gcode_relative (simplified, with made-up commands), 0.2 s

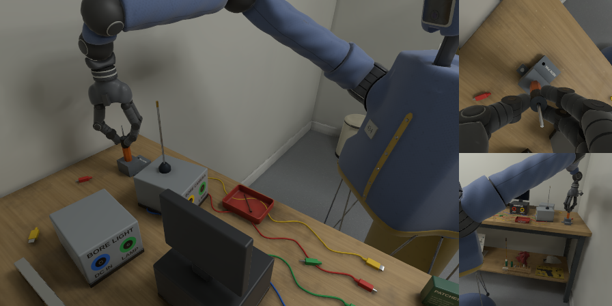R 922 -86 125, -6 0 -100, -100 4 6, 11, tips 0 -17 176, 15 16 178, -15 16 178. Base. Camera 715 666 552, -13 -83 -55, -99 13 3

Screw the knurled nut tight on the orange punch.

G91 G1 X-0.6 Y-1.3 Z-0.8 A-0.1 B-0.2 C-19.9 S0.0
